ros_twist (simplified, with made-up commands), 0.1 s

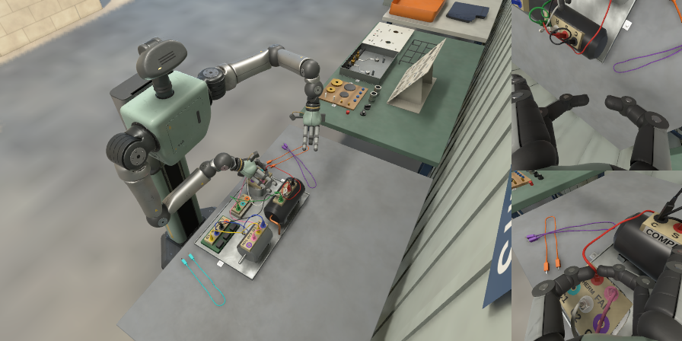R 372 196 109, 55 63 -56, 76 -65 2, 2, tips 0 -12 129, 23 103 129, 0 8 131, -23 102 129. L 512 330 247, 23 -38 -90, -34 83 -44, 21, tips 0 21 129, 23 -101 131, 0 -18 131, -23 -101 130. Base. Camera 905 -640 1247, -38 54 -75, 84 55 -4

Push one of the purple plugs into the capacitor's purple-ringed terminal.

right_twist: {linear: {x: 0.000, y: 0.000, z: 0.000}, angular: {x: 0.00, y: 0.00, z: 0.00}}
right_gripper: {position: 0.000}
right_thumb: {thumb_x: 0.000, thumb_y: 0.014, thumb_z: 0.002}
right_index: {index_x: 0.000, index_y: 0.000, index_z: 0.000}
right_middle: {middle_x: 0.000, middle_y: -0.010, middle_z: 0.002}
right_ring: {ring_x: 0.000, ring_y: 0.000, ring_z: 0.000}
left_twist: {linear: {x: 0.000, y: 0.000, z: 0.000}, angular: {x: 0.00, y: 0.00, z: 0.00}}
left_gripper: {position: 0.021}
left_thumb: {thumb_x: 0.000, thumb_y: 0.000, thumb_z: 0.000}
left_index: {index_x: 0.000, index_y: 0.000, index_z: 0.000}
left_middle: {middle_x: 0.000, middle_y: 0.000, middle_z: 0.000}
left_ring: {ring_x: 0.000, ring_y: 0.000, ring_z: 0.000}
cmd_vel: {linear: {x: 0.000, y: 0.000}, angular: {z: 0.00}}
